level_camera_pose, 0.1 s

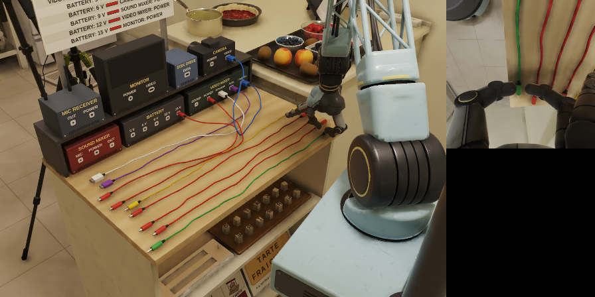R 329 809 1225, 5 98 17, -69 -9 72, 14, tips 0 -20 158, 30 124 157, 0 18 160, -30 123 159. Camera 832, 0 59 81, 100 0 0
R582702556505598517431491572014t500500500i500500500m500500500r500500500

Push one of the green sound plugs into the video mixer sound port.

R582706556505598518431491572014m500501500r500502498
